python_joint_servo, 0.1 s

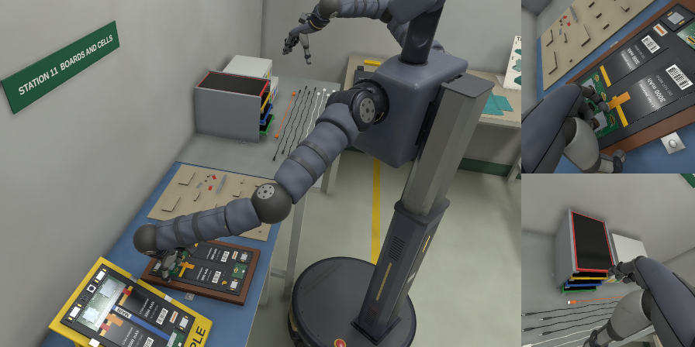R joints 109 27 -85 110 -106 93 -98, 504 -38 429, 0 0 -100, 100 0 0, 96, tips 15 -12 123, 21 106 124, 4 106 125, -13 107 122, -28 104 102. L joints -25 67 17 49 109 -77 -109, 250 686 37, -8 11 -99, -60 78 14, 43, tips 15 -7 120, 16 -86 120, 6 -44 74, -10 -40 66, -22 -40 59. Torso joints 738. Base. Camera -428 1020 957, 57 -55 -61, -67 -74 5
right.servo_j([1.904, 0.471, -1.476, 1.923, -1.849, 1.619, -1.710])
right.gripper.move(0.096)
right.move_thumb(0.015, -0.012, 0.123)
right.move_index(0.021, 0.106, 0.124)
right.move_middle(0.004, 0.106, 0.125)
right.move_ring(-0.013, 0.107, 0.122)
right.move_little(-0.028, 0.104, 0.102)
left.servo_j([-0.436, 1.166, 0.298, 0.858, 1.907, -1.337, -1.896])
left.gripper.move(0.043)
left.move_thumb(0.015, -0.007, 0.120)
left.move_index(0.016, -0.086, 0.120)
left.move_middle(0.006, -0.044, 0.074)
left.move_ring(-0.010, -0.040, 0.066)
left.move_little(-0.022, -0.040, 0.059)
torso.move(0.738)
base.move(0.000, 0.000, 0.000)

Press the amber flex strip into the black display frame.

right.servo_j([1.903, 0.456, -1.479, 1.908, -1.850, 1.620, -1.711])
left.servo_j([-0.323, 1.143, 0.211, 0.778, 1.874, -1.342, -1.934])
left.move_index(0.015, -0.087, 0.120)
left.move_middle(0.006, -0.044, 0.073)
left.move_ring(-0.010, -0.040, 0.065)
left.move_little(-0.022, -0.039, 0.059)
